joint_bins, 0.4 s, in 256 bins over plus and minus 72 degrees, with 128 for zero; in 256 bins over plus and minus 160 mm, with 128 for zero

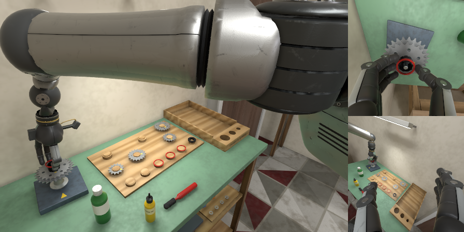R joints 40 52 -4 133 -66 1 165, 512 -111 537, 51 81 -28, 85 -43 31, 126, tips 0 -75 145, 23 74 147, 0 74 147, -23 74 147. L joints 91 64 -120 57 -69 7 115, 483 668 134, -7 15 -99, -87 -49 -1, 39, tips 0 28 145, 23 -23 146, 0 -28 147, -23 -24 146. Torso joints 858. Base. Camera -116 427 603, 84 -24 -49, -27 -96 2

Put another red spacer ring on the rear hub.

128 128 128 128 128 128 128 255 128 128 128 128 128 128 128 128 128 128 128 128 126 133 131 125 133 140 121 49 128 128 128 128 128 128 128 128 128 128 128 128 128 128 128 128
